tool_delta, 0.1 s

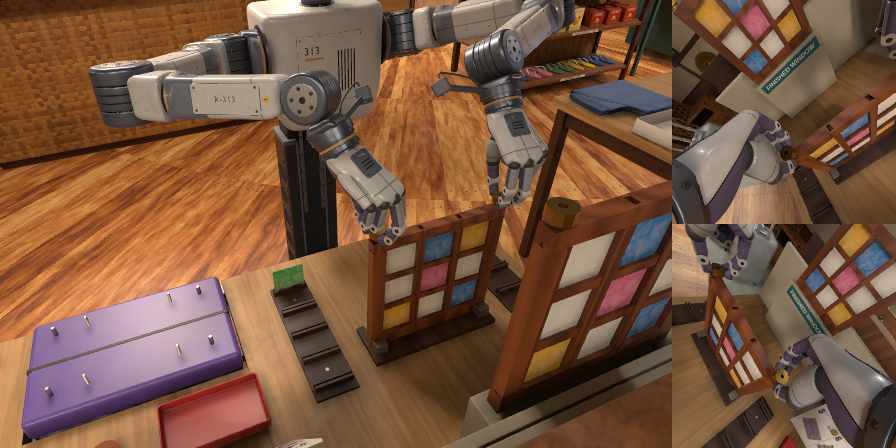R 51 441 567, 0 100 1, 79 1 -61, 17, tips 14 30 124, 24 62 125, 7 62 125, -10 43 56, -22 41 51. L 265 440 655, 1 100 1, -30 0 95, 17, tips 15 -30 124, 24 -62 126, 6 -61 125, -10 -43 56, -22 -42 51. Base. Camera 719, -2 60 80, 100 3 0

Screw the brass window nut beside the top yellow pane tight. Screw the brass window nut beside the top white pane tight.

R500500500500500548485t502511497i499492498m500495498r500500500l501499500 L501500500500501550485t501486496i499509497m500507497r500500500l501501500 B500500500
